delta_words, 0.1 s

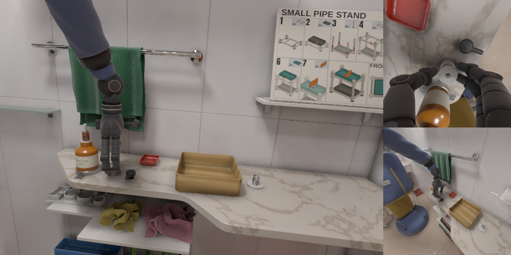R -246 308 647, 0 100 1, 20 0 -98, 41, tips 0 -32 176, 15 30 178, -15 31 178. Camera 345, 2 25 97, 100 -7 0

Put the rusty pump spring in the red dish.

R up 6 open 3t500499500i500502500m500501500
